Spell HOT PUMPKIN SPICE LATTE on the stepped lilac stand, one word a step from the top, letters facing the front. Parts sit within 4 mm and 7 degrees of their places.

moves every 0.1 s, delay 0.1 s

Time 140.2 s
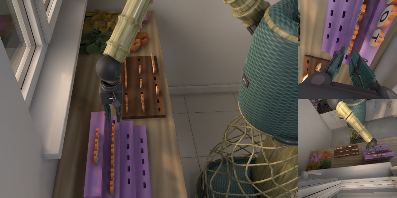C544 R467713455500600500400500493026e524578525

R507508553e505492536
R507512552e504495534
R507513551e504496532
R507514551e503498531
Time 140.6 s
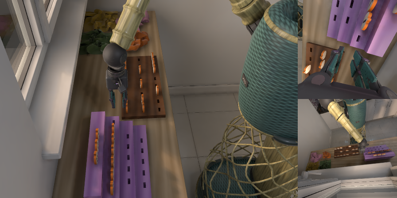C544 R471717478500600500400500493030e527574541

R507515551500499500500
R507518549
R506520545e500504523
R504520534e497507517
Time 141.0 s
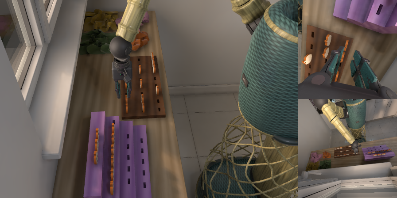C544 R474724499500600499400500492030e528574554

R502519521e494508507
R502514510e494506500
R501507502
R500502499
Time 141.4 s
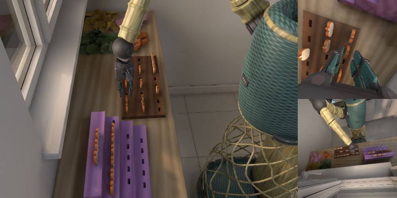C544 R475731508500600499400500492030e526577559

R500500500
hold
hold
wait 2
R501509499
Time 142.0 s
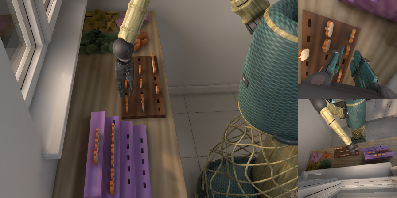C544 R475731508500600500400500492030e526577559

R501518500
R500523500
R500522500e489513492
R501516500e492510495
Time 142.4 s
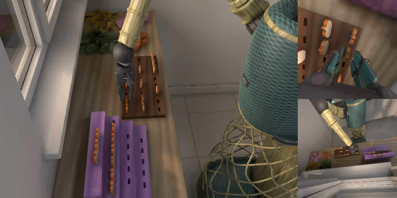C544 R475736508500600500400500492030e523580555

R501510500
hold
hold
R500500500500500500470
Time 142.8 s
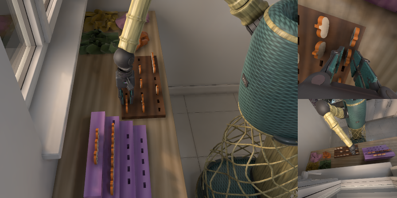C544 R475743508500600500400500492030e520583554

hold
hold
hold
hold
hold
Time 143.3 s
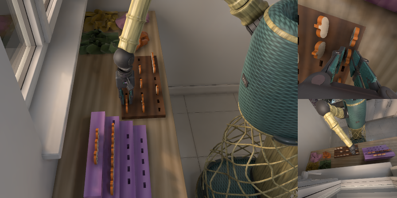C544 R475743508500600500400500492016e520583554

hold
hold
R501498499
R501492499
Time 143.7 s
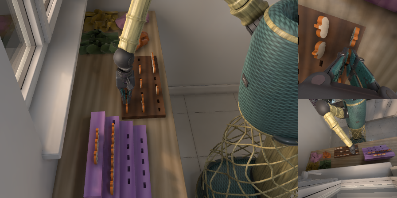C544 R475743508500600500400500492007e520583554

R500484499
R499472495e512486509
R498464488e515484509
R495462475e513485499
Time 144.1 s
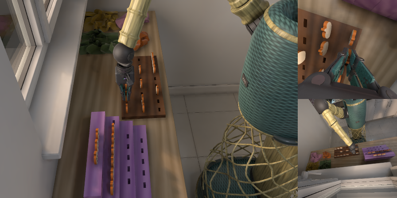C544 R475734506500600500400500492007e524579556

R493467463e507490488
R490473454e502495478
R490480450e497500473
R490485449e495503470
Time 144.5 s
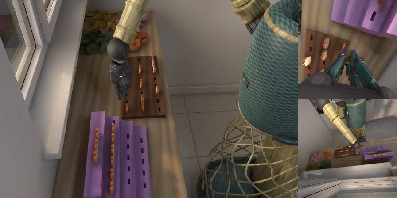C544 R471720490500600500400500492007e527574551

R490488449e494505468
R490493450e493508468
R491498454500501500500e492510470
R493505467
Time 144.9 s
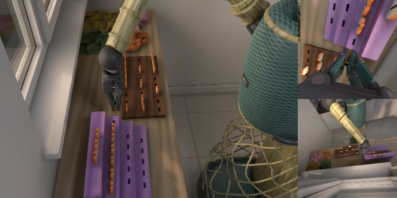C544 R467716468500600500400500492007e525576537

R495510481
R498509492
R500506499
hold
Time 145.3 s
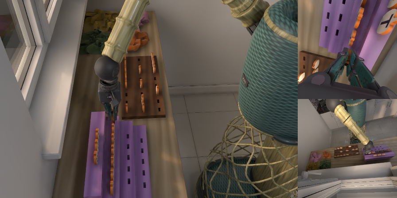C544 R465720461500600500400500493007e522580529

R501501500
hold
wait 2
R501501500
R501504500
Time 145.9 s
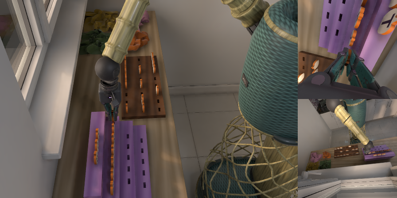C544 R465720461500600500400500493007e521581529

R501505500
R500505500
R500505500
R500505500
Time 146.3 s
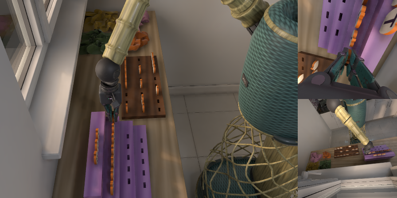C544 R465722461500600500400500493007e521581528

R500505500
R500506500
R500505500
R500505500
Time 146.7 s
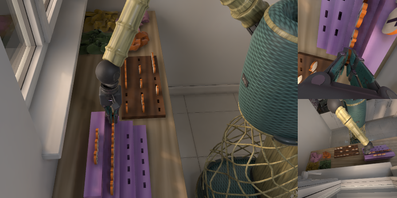C544 R465724461500600500400500493007e520583527

R501503500
Re499501503
hold
R500501500500500500500
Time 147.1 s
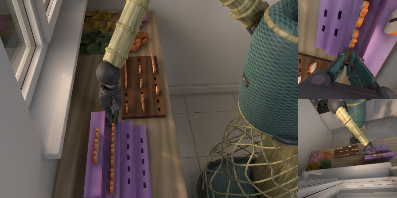C544 R465726461500600500400500493007e520583527

hold
R500501500500500500514
hold
hold
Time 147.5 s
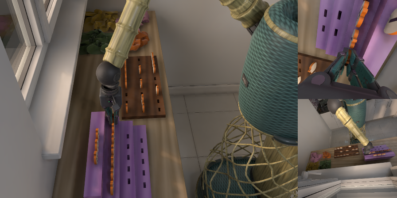C544 R465726461500600500400500493009e519583528

hold
R501494500
R501484500
R501474501
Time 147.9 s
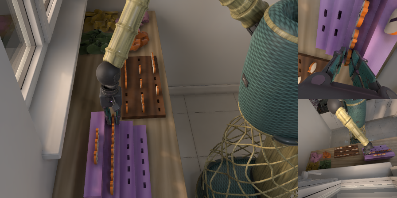C544 R465725461500600500400500493021e520583528

R502467502e512484512
R509473509e513483517
R519487523e514482521
R528502535500500500509e514483523
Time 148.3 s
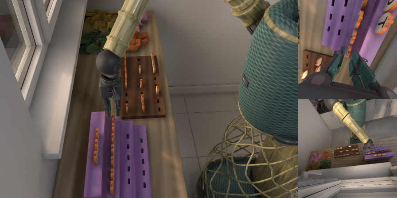C544 R467713463500600500400500493021e525576533

R533511540e513486523
R534516540e512488519
R534519540e511490516
R532521538e507493512
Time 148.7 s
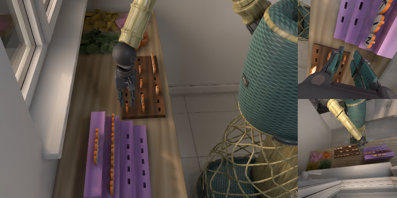C544 R480717479499600499400499493030e531570542

R529523534
R523524527
R515522517
R507516507
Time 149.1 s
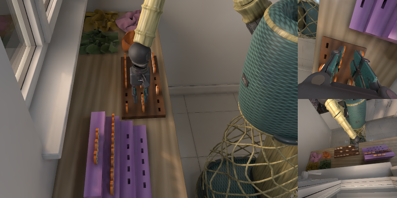C544 R493727493500600499400499493030e533567544

R502508502
R500502500
R500500500500499500500
hold
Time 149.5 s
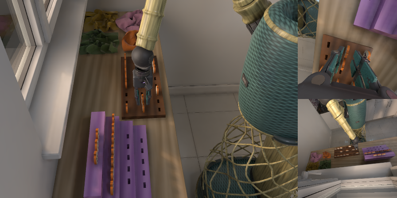C544 R494731495500600500400500493030e532569542

hold
R501508500e495506497
R501517500e490510491
R501523500e488513486
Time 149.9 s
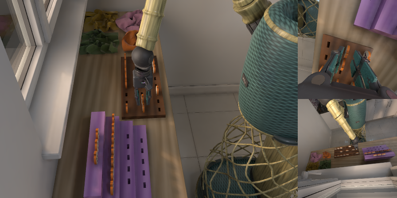C544 R495733495500600500400500492030e531570542

R500522500
R501516500
R501510500
hold
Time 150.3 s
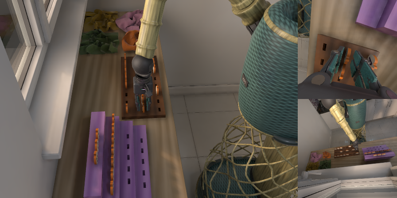C544 R495741495500600500400500492030e526575536

hold
hold
R500500500500500500470
hold
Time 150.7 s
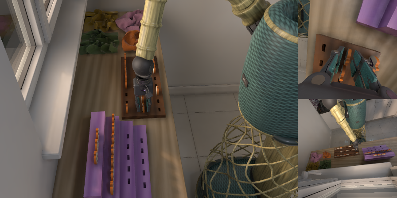C544 R495743495500600500400500492030e526575535

hold
hold
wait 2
R501496499
R501489499
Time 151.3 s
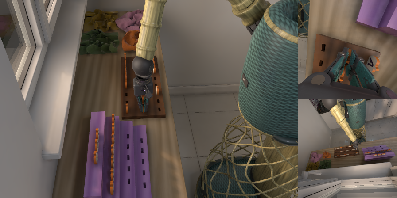C544 R495743495500600500400500492007e525575536

R500482494
R498476484e509490507
R497477470e507493498
R495482457e503498485
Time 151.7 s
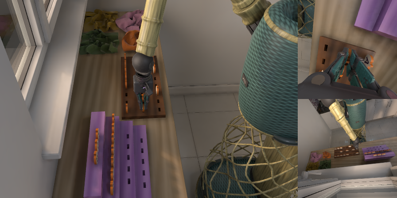C544 R495736492500600500400500492007e529572538

R495487449e500503476
R495491447e498505472
R495493447e497507471
R494493447e496508471
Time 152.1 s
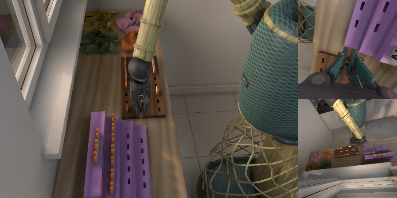C544 R492729472500600500400500492007e529572528

R494494447e497510470
R494494447e498510470
R495494447e498511470
R495494447e498512470
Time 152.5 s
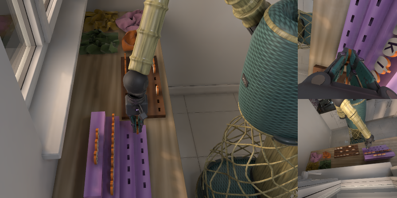C544 R489727449500600500400500492007e528576515

R495494447e499513469
R494493447e500514469
R494494447e500516469
R495496447500501501500e500518468
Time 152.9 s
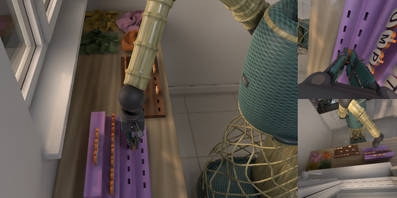C544 R487724426501600500400501492007e527581501

R495498448
R495502452
R496506461
R498511475
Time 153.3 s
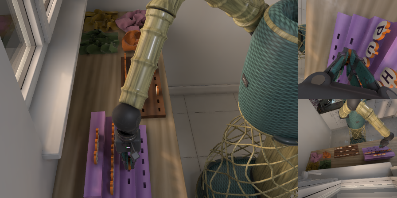C544 R484723404500600501400500493007e528590487

R498511488e494514494
R499509497499500500500e491510503
R499504501e491506507
R500502501e492505507
